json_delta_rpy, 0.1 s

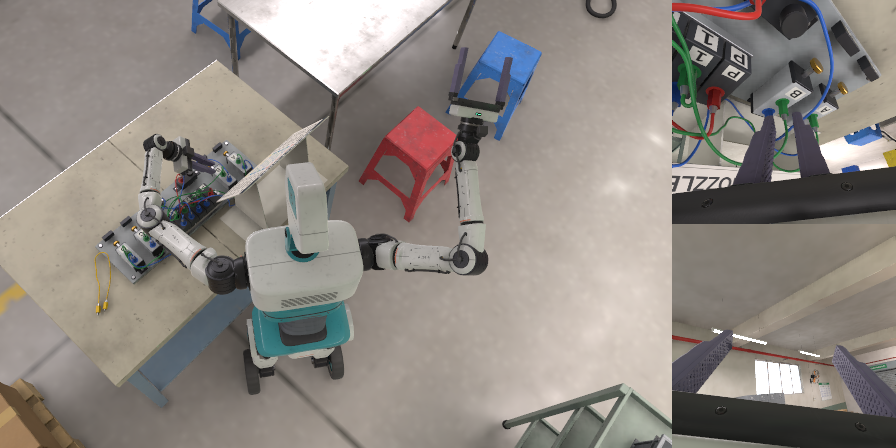R 382 -535 862, 74 -25 63, -13 -96 -23, 128. L 590 244 119, 2 -66 -75, 100 -1 3, 22. Base. Camera -562 187 1995, 41 -18 -90, -19 -98 10

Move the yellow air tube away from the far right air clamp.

{"left": {"position": {"x": -0.4, "y": 16.5, "z": 20.7}, "rotation": {"roll": 0.7, "pitch": 0.3, "yaw": 0.6}}}
